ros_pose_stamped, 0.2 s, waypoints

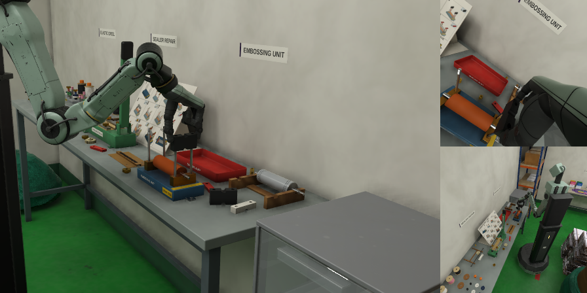R 521 211 191, -2 1 -100, 52 86 0, 48, tips 19 11 149, 19 103 150, 8 54 76, -13 51 68. Base. Camera 1187 -992 534, -40 88 -26, 91 42 3
pose: {position: {x: 0.5211, y: 0.2112, z: 0.1912}, orientation: {x: -0.268, y: -0.963, z: -0.003, w: 0.009}}
gripper: {position: 0.0482}
thumb: {thumb_x: 0.0187, thumb_y: 0.0110, thumb_z: 0.1487}
index: {index_x: 0.0187, index_y: 0.1028, index_z: 0.1498}
middle: {middle_x: 0.0082, middle_y: 0.0537, middle_z: 0.0758}
ring: {ring_x: -0.0135, ring_y: 0.0509, ring_z: 0.0677}
base: {forward: 0.0000, left: 0.0000, turn_left: 0.000}

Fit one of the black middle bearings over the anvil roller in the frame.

pose: {position: {x: 0.5213, y: 0.2107, z: 0.1883}, orientation: {x: -0.267, y: -0.960, z: -0.018, w: 0.080}}
gripper: {position: 0.0327}
thumb: {thumb_x: 0.0226, thumb_y: 0.0536, thumb_z: 0.1399}
index: {index_x: 0.0240, index_y: 0.0607, index_z: 0.1420}
middle: {middle_x: 0.0082, middle_y: 0.0538, middle_z: 0.0758}
ring: {ring_x: -0.0134, ring_y: 0.0506, ring_z: 0.0683}
